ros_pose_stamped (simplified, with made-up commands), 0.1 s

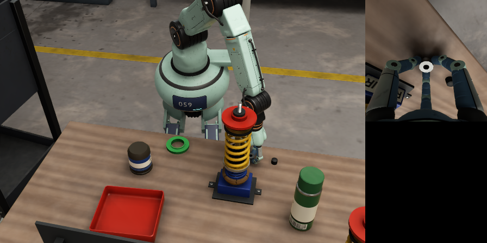R 346 245 14, 0 0 -100, -4 100 0, 25, tips 0 -20 147, 18 11 146, -17 10 146. Base. Camera 1410 129 1097, -75 -9 -65, -8 100 -4
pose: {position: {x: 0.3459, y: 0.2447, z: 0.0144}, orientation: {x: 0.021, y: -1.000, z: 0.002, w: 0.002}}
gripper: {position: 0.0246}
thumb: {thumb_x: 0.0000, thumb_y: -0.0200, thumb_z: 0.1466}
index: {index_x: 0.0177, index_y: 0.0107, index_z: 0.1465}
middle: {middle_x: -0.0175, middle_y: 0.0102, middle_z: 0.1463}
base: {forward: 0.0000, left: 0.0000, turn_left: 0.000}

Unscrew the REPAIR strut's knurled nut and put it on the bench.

pose: {position: {x: 0.3458, y: 0.2446, z: 0.0134}, orientation: {x: 0.022, y: -1.000, z: 0.002, w: 0.002}}
gripper: {position: 0.0320}
thumb: {thumb_x: 0.0000, thumb_y: -0.0250, thumb_z: 0.1466}
index: {index_x: 0.0217, index_y: 0.0127, index_z: 0.1465}
middle: {middle_x: -0.0215, middle_y: 0.0122, middle_z: 0.1463}
base: {forward: 0.0001, left: 0.0000, turn_left: 0.000}
